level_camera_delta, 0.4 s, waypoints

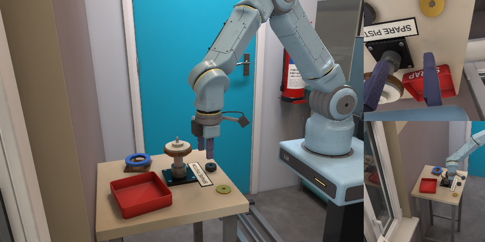R 59 334 714, 0 100 0, 32 0 -95, 48. Camera 442, -1 32 95, 100 4 0

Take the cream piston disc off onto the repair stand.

R437457543500499500493
